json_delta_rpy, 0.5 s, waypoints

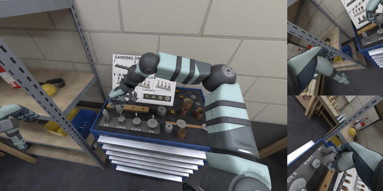R 498 -60 156, -1 -1 -100, 53 85 -1, 24, tips 13 21 104, 20 57 105, 5 57 105, -9 35 47. L 399 198 273, 1 -1 -100, -100 0 -1, 81, tips 13 10 103, 18 -89 104, 3 -89 105, -11 -90 102. Base. Camera 130 -32 548, 67 -29 -68, -39 -92 0

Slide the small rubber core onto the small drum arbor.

{"right": {"position": {"x": -0.1, "y": -0.1, "z": -48.9}, "grip": 0.12, "thumb": {"thumb_x": 1.8, "thumb_y": 13.7, "thumb_z": -3.7}, "index": {"index_x": -1.2, "index_y": -8.4, "index_z": -2.0}, "middle": {"middle_x": -0.2, "middle_y": -5.6, "middle_z": -1.6}, "ring": {"ring_x": 0.0, "ring_y": -0.4, "ring_z": 0.7}}, "left": {"position": {"x": -0.2, "y": 0.0, "z": 0.1}}, "base": {"forward": 0.0, "left": 0.3, "turn_left": 0.0}}
